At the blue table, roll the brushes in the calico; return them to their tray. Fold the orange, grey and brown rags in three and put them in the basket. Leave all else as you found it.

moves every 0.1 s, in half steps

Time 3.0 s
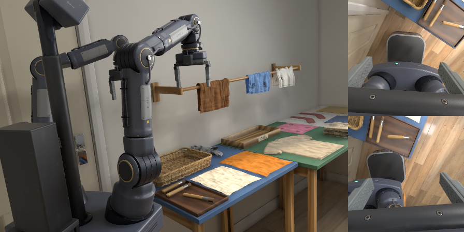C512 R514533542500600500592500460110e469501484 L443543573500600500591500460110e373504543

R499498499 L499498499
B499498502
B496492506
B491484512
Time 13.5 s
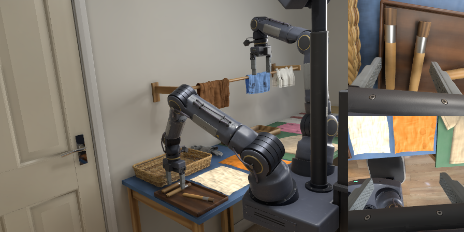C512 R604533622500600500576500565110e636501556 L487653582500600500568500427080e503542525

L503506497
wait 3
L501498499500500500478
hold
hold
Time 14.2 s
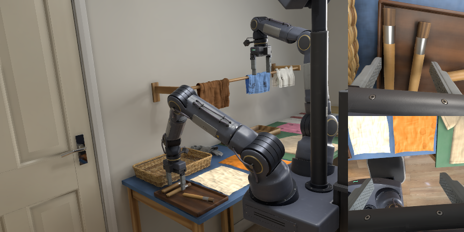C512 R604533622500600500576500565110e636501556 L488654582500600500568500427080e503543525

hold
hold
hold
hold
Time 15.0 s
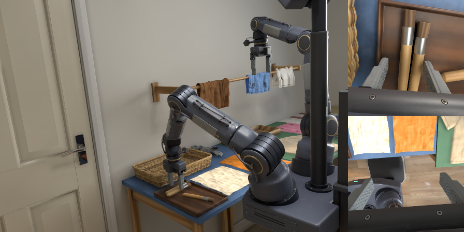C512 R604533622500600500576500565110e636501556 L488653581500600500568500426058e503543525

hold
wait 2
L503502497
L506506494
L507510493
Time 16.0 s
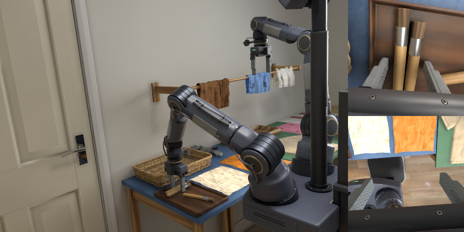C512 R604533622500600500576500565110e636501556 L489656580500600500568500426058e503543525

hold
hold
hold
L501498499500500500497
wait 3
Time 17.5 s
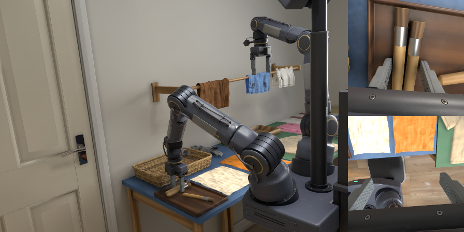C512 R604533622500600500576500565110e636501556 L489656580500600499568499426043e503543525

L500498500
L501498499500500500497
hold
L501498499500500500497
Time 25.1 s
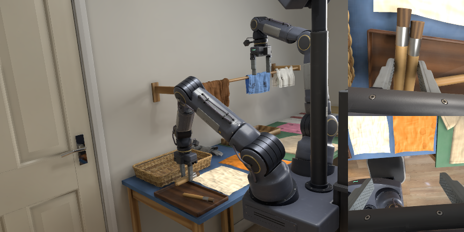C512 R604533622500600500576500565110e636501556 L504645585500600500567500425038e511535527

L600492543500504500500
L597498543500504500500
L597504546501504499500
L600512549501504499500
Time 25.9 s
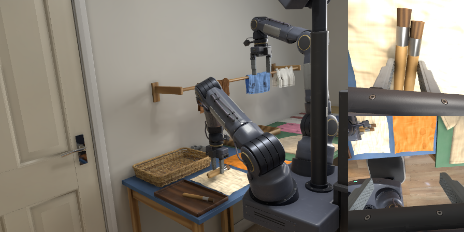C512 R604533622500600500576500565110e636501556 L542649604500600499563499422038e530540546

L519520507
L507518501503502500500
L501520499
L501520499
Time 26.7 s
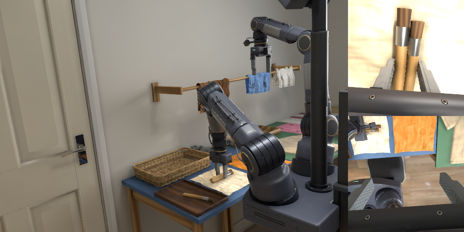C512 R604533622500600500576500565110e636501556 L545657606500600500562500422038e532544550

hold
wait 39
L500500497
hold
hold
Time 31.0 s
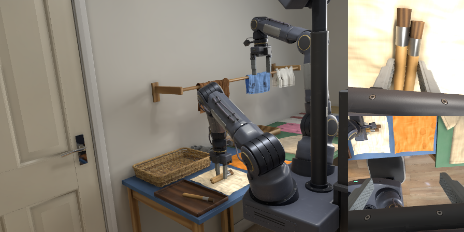C512 R604533622500600500576500565110e636501556 L545657606500600500562500422038e532544550

hold
hold
hold
hold
L501498499500500500506
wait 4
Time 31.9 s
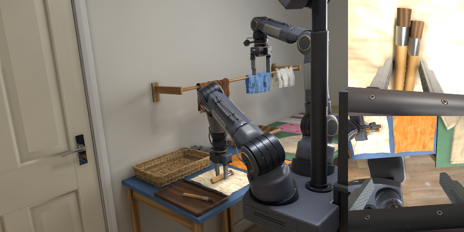C512 R604534622500600500576500565110e636501556 L545657606500600500562500422044e532545550

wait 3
L500488497
L500478497
L500470497
L500468497
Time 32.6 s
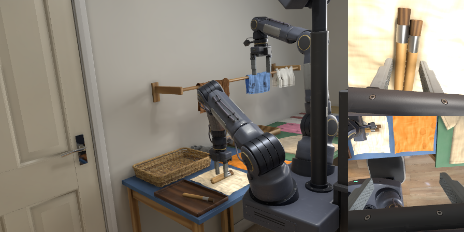C512 R604533622500600500576500565110e636501556 L545653606500600500562500422044e532542549

L499470499
L498474496
L494478489500504500500
L490480482500510500500
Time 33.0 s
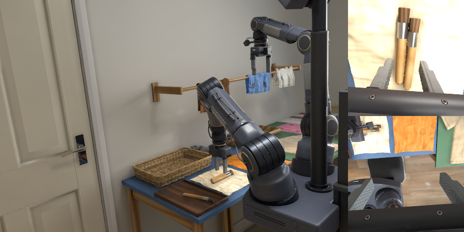C512 R604534622500600500576500565110e636501556 L544648605500600500562500421044e531539546

L481484471500518500500
L477484461500524500500
L469486451500530500500
L466486446500534500500
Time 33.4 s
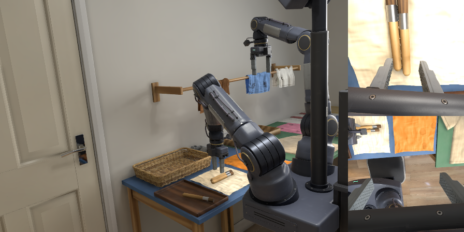C512 R604534622500600500576500565110e636501556 L540645598500600500548500412044e526535540

L462488441500538500500
L462488439500540500500
L463490440500538500500
L463492443500536500500
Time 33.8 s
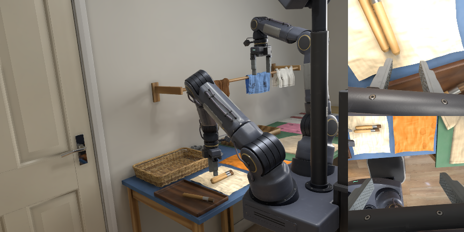C512 R604533622500600500576500565110e636501556 L532643586500600500522500402044e519530530

L468496450500534500500
L471498455500532500500
L471502455499530501500
L471504455499530501500
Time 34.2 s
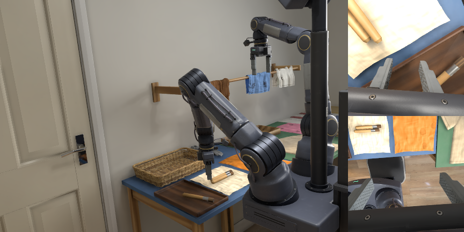C512 R604533622500600500576500565110e636501556 L525643576500600500499500400044e514528522

L471506455500532500500
L471508455500532500500
L471510455500532500500
L471510458500530500500
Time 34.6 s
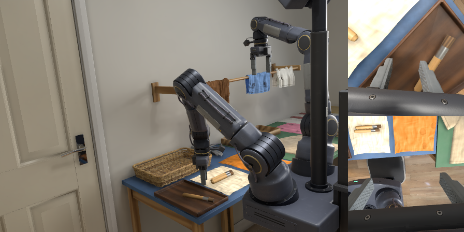C512 R604533622500600500576500565110e636501556 L519644567500600500476500403044e509528515

L472510460500530500500
L474510461500528500500
L477510467500524500500
L480508469500522500500
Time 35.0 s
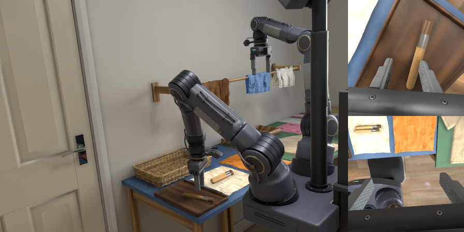C512 R604533622500600500576500565110e636501556 L513647559500600500457500410044e505529508

L485506475500518500500
L488504480500514500500
L494502489
L497500494
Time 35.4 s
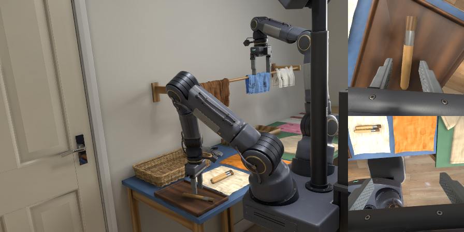C512 R604533622500600500576500565110e636501556 L511648555500600500448500415044e503529505

hold
hold
L501506499
L501514499
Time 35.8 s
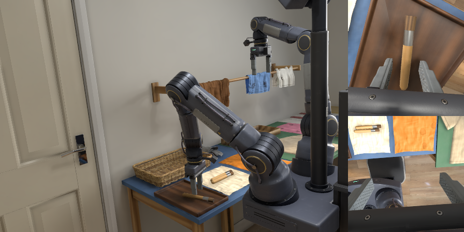C512 R604533622500600500576500565110e636501556 L511649555500600500448500415044e503529506

L501520499
L501520499
L501520499
L501520499
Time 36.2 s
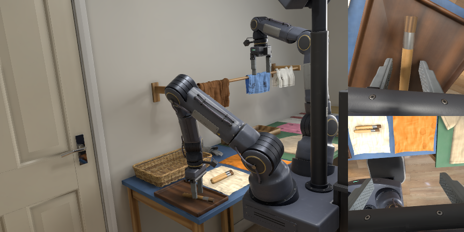C512 R604533622500600500576500565110e636501556 L511653555500600500448500415044e502532508

L501518499
L501512499
L501506499
hold
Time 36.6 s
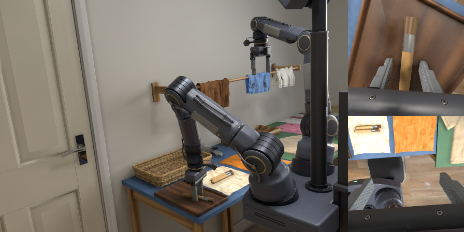C512 R604533622500600500576500565110e636501556 L511656555500600500448500415044e501533510

hold
hold
L501498499500500500497
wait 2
L500498497500500500497
L500498497500500500497
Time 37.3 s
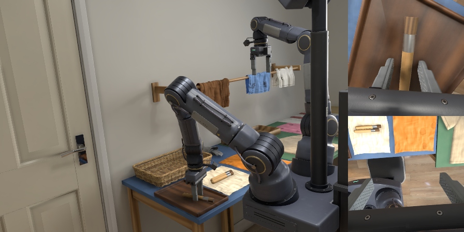C512 R604533622500600500576500565110e636501556 L511656555500600500448500415040e501533510

L501500499
L501500499500500500497
hold
L501498499500500500497
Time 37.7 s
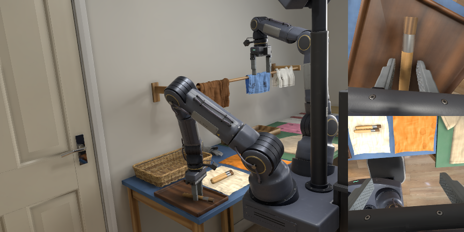C512 R604533622500600500576500565110e636501556 L511656555500600500448500415035e501534510

hold
L501498499500500500497
hold
L500500500500500500497
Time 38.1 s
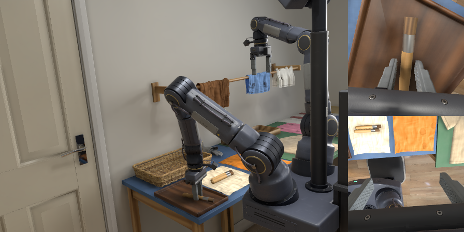C512 R604533622500600500576500565110e636501556 L511656555501600500448500415029e501533510

hold
L501498499501500501497
L501498499
L501498499500500500497
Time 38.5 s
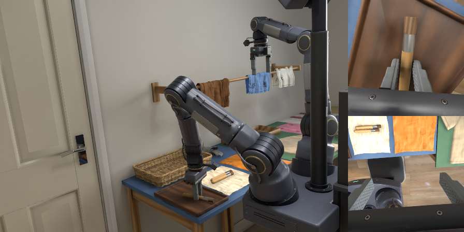C512 R604533622500600500576500565110e636501556 L511656555500600500448500415023e502533510

hold
L501500499500500500497
hold
L501500499500500500497
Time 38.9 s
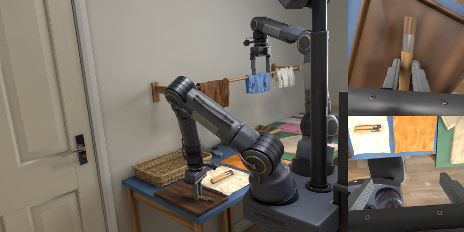C512 R604533622500600500576500565110e636501556 L511656555500600500448500415019e501533510

hold
L501500499500500500497
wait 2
L501488499
L503478500
L501470501
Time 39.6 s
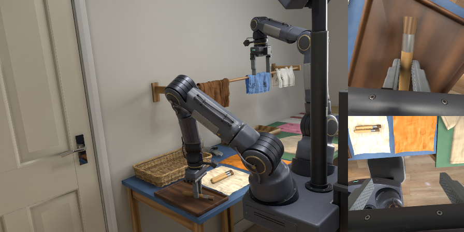C512 R604533622500600500576500565110e636501556 L511653555500600500448500415018e502532509

L501468501
L501472501
L504476504
L509482511500494500500
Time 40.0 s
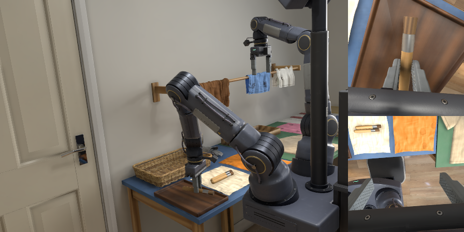C512 R604533622500600500576500565110e636501556 L511648556500600500448500415018e503529506

L515484519500488500500
L520486531500480500500
L526486539500474500500
L532488547500468500500
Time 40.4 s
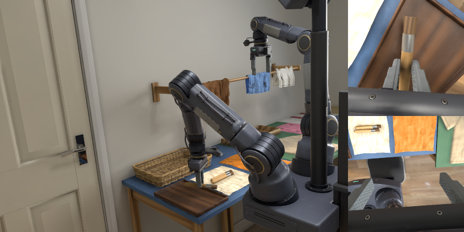C512 R604533622500600500576500565110e636501556 L516645563500600500462500408018e506529510

L535490553500466500500
L537490557500462500500
L537492557500460500500
L538492556501462501500
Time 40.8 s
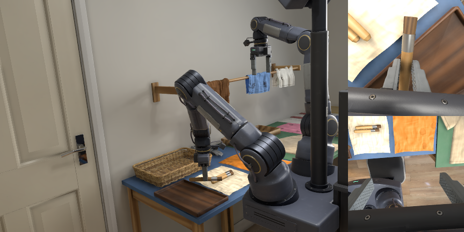C512 R604533622500600500576500565110e636501556 L523644575500600500488500401018e511529519

L536496552500464500500
L534496549500466500500
L532498545500466500500
L535500545501466501500
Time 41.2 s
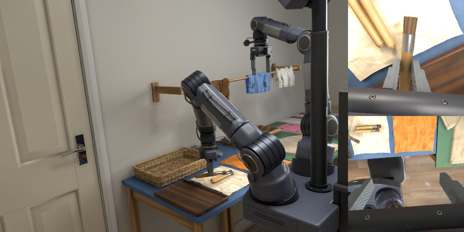C512 R604533622500600500576500565110e636501556 L530643585500600500514499401018e517531528

L534502546501464501500
L538502550500462500500
L536502549500462500500
L538504547501462499500
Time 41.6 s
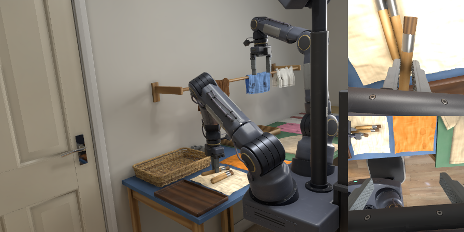C512 R604533622500600500576500565110e636501556 L537644596500600500540500408018e524534537

L533506543503464500500
L531506538500468500500
L529506533500472500500
L520506525500480500500
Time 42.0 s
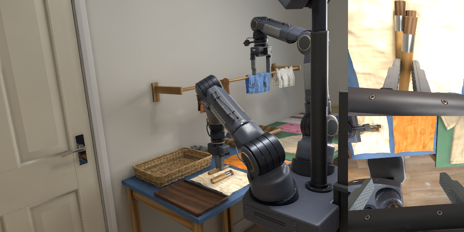C512 R604534622500600500576500565110e636501556 L543646604500600500559500419018e530537544

L513508515501486501500
L507510507
L503512503
L500516500
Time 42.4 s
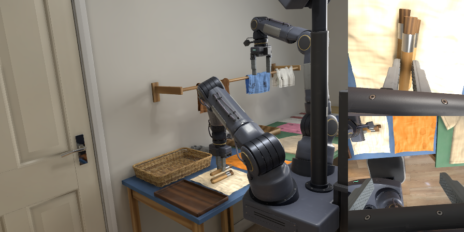C512 R604533622500600500576500565110e636501556 L545648606500600500562500422018e532539546

L500518497
L500516497
L500512497
hold
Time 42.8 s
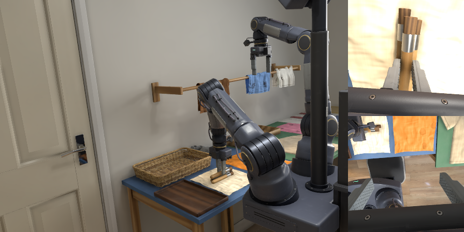C512 R604533622500600500576500565110e636501556 L545651606500600500562500422018e532541548

hold
L501498499
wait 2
L500500497
L500502497
L500504497
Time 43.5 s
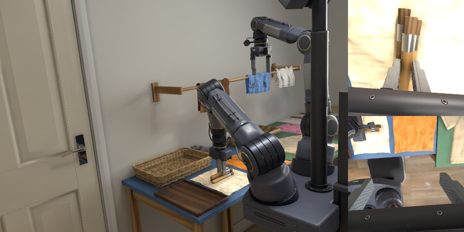C512 R604533622500600500576500565110e636501556 L545652606500600500562500422018e532541548

L499504499
L499502499
L500502500
hold
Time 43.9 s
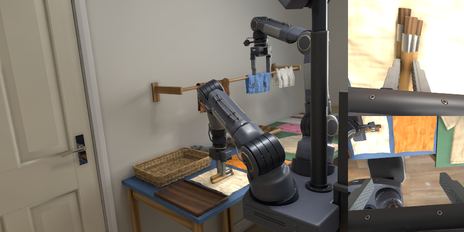C512 R604533622500600500576500565110e636501556 L545653606500600500562500422018e532542548

hold
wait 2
L500500497499500499509
hold
hold
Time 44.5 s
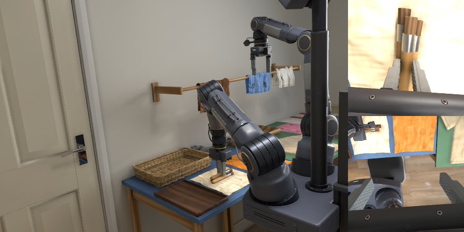C512 R604534622500600500576500565110e636501556 L545653606500600499562499422018e532542549

hold
hold
L500498497
hold
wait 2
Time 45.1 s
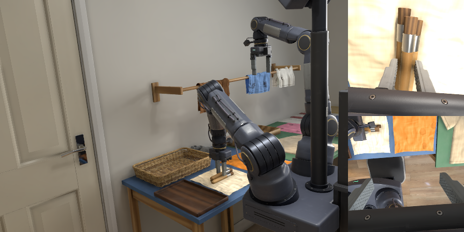C512 R604533622500600500576500565110e636501556 L545653606500600499562499422027e532542549

R494522497500494500460 L500488497
R489546500500486500460 L500476497
R483562503500480500460 L501470499
R480568503501478501460 L500468497
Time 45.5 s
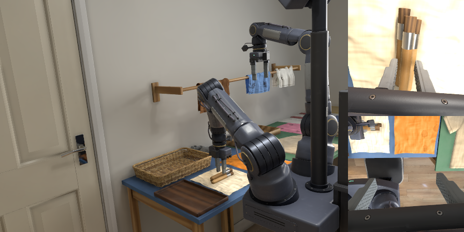C512 R602541623500600500570500571092e638501556 L545649606500600499562499422027e532540547

R477574503501476501460 L500470497
R476576502500474500460 L500476497
R475574506500474500460e478502506 L497484497
R473572508501474501460e472502506 L494490497
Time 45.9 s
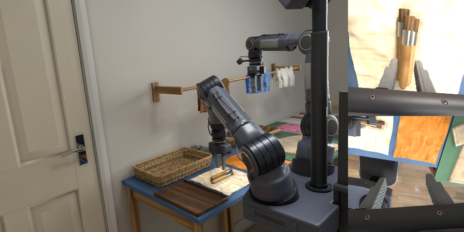C512 R597557624500600499557500582057e637501557 L545645606500600499562499422027e532538545

R472572506501472501471 L490494499
R469572506500472500500 L489496500
R468572508500470500500 L483496500
R466572509501470501500 L480498500
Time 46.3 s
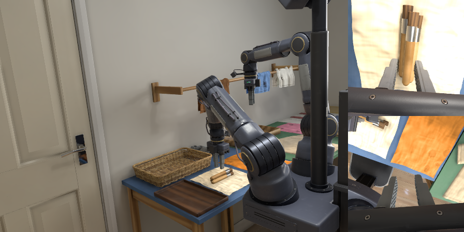C512 R591573627500600499538501592028e630502560 L542644606500600499562499422027e530538545

R463572509501468501500 L477496500
R461572509501468501500 L476496502
R461574509500468500500 L472496503
R461574509501468501500e443520525 L472498503
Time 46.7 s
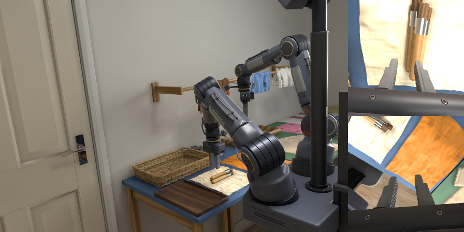C512 R583589629500600499516501599028e620505565 L537643607500600499562499422027e528538544

R459574511501466501500 L472498503
R459574511501466501500 L469498504
R459574511500466500500 L469498504
R458572509500468500500 L472498503
